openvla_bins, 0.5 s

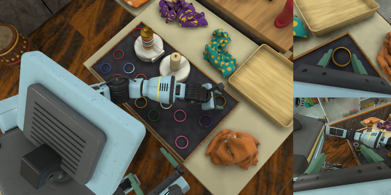R 4 200 619, -53 -56 64, 79 -59 14, 110. L 342 16 989, 74 18 65, 2 96 -29, 59. Base. Camera 1004, -9 -29 -95

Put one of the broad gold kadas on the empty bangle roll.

128 128 128 128 128 128 255 112 107 101 128 127 125 116 128 128 128
